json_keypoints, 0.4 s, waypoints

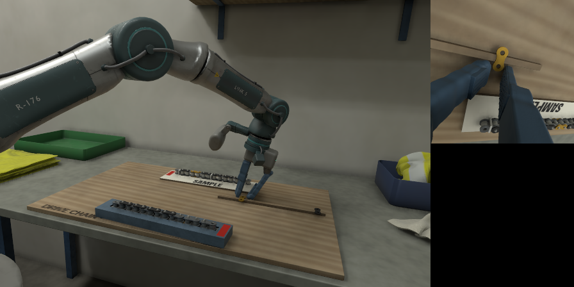R 535 -460 29, 4 24 -97, 15 96 24, 18. Base. Camera -247 -481 345, 97 13 -22, 14 -99 5
{"arm": {"points": [530.8, -489.4, 145.9, 532.1, -478.8, 24.8, 538.0, -442.0, 34.2]}, "base": [0.0, 0.0, 0.000]}

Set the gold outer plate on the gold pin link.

{"arm": {"points": [530.4, -489.7, 139.3, 531.8, -479.2, 18.3, 537.7, -442.4, 27.6]}}
